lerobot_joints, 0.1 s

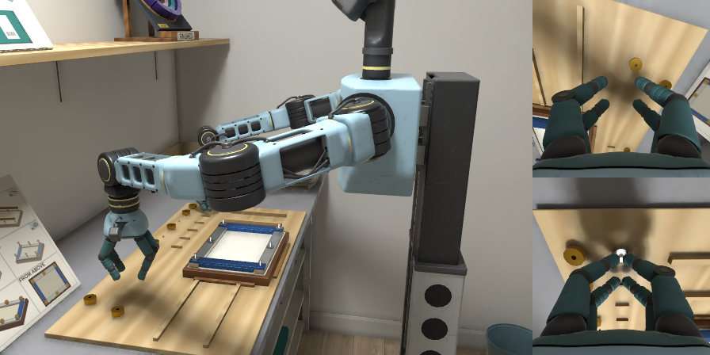R joints 68 45 -81 69 -100 77 24, 554 -301 857, 0 4 -100, -100 0 0, 2, tips 18 -9 132, 19 10 132, -19 9 132, -19 -9 131. L joints 78 52 -86 86 -96 84 46, 524 289 926, -1 -1 -100, 98 22 -1, 35, tips 18 25 131, 19 -25 131, -19 -25 131, -19 25 131. Torso joints 735. Base. Camera 56 1143 1403, 20 -94 -29, -98 -21 0
{"right_j1.pos": 67.9, "right_j2.pos": 44.6, "right_j3.pos": -81.2, "right_j4.pos": 69.1, "right_j5.pos": -99.9, "right_j6.pos": 77.1, "right_j7.pos": 24.1, "right_grip.pos": 2, "right_thumb_x.pos": 18.5, "right_thumb_y.pos": -9.0, "right_thumb_z.pos": 131.6, "right_index_x.pos": 18.6, "right_index_y.pos": 9.6, "right_index_z.pos": 131.6, "right_middle_x.pos": -18.6, "right_middle_y.pos": 8.7, "right_middle_z.pos": 131.5, "right_ring_x.pos": -18.6, "right_ring_y.pos": -9.1, "right_ring_z.pos": 131.4, "left_j1.pos": 77.8, "left_j2.pos": 52.2, "left_j3.pos": -86.2, "left_j4.pos": 85.7, "left_j5.pos": -96.4, "left_j6.pos": 83.7, "left_j7.pos": 46.1, "left_grip.pos": 31, "left_thumb_x.pos": 18.4, "left_thumb_y.pos": 25.3, "left_thumb_z.pos": 131.1, "left_index_x.pos": 18.6, "left_index_y.pos": -25.5, "left_index_z.pos": 131.4, "left_middle_x.pos": -18.6, "left_middle_y.pos": -25.2, "left_middle_z.pos": 131.1, "left_ring_x.pos": -18.6, "left_ring_y.pos": 25.3, "left_ring_z.pos": 131.3, "t1.pos": 735.4, "forward.pos": 0.0, "left.pos": 0.0, "turn_left.pos": 0.0}

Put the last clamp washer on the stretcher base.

{"right_j1.pos": 67.8, "right_j2.pos": 44.5, "right_j3.pos": -81.2, "right_j4.pos": 68.7, "right_j5.pos": -99.8, "right_j6.pos": 76.9, "right_j7.pos": 23.8, "right_grip.pos": 0, "right_thumb_x.pos": 18.5, "right_thumb_y.pos": -5.5, "right_thumb_z.pos": 131.5, "right_index_x.pos": 18.6, "right_index_y.pos": 6.1, "right_index_z.pos": 130.6, "right_middle_x.pos": -18.6, "right_middle_y.pos": 4.3, "right_middle_z.pos": 130.5, "right_ring_x.pos": -18.6, "right_ring_y.pos": -4.2, "right_ring_z.pos": 130.4, "left_j1.pos": 75.8, "left_j2.pos": 47.3, "left_j3.pos": -86.9, "left_j4.pos": 76.6, "left_j5.pos": -98.0, "left_j6.pos": 80.6, "left_j7.pos": 44.7, "left_grip.pos": 31, "left_thumb_x.pos": 18.3, "left_thumb_y.pos": 25.4, "left_thumb_z.pos": 131.1, "left_index_x.pos": 18.6, "left_index_y.pos": -25.6, "left_index_z.pos": 131.3, "left_middle_x.pos": -18.6, "left_middle_y.pos": -25.3, "left_middle_z.pos": 131.0, "left_ring_x.pos": -18.6, "left_ring_y.pos": 25.4, "left_ring_z.pos": 131.3, "t1.pos": 735.1, "forward.pos": 0.0, "left.pos": -0.1, "turn_left.pos": 0.0}
